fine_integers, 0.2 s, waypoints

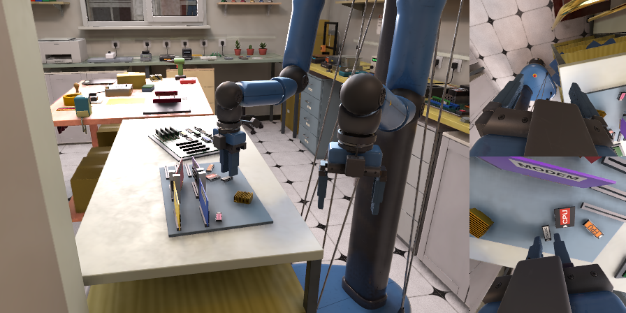R 440 -49 40, 0 0 -100, 29 -96 0, 26. L 354 365 114, 1 1 -100, 81 -59 1, 94. Base. Camera 827 879 477, -37 -85 -37, -92 40 0
44005,-4876,4007,31045,4606,-12,2596,35375,36483,11431,-27989,-14242,-245,9400,0,0,0

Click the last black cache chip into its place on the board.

43920,-4886,3079,31053,4593,-10,2596,35381,36477,11432,-27990,-14242,-245,9400,-4,2,-3
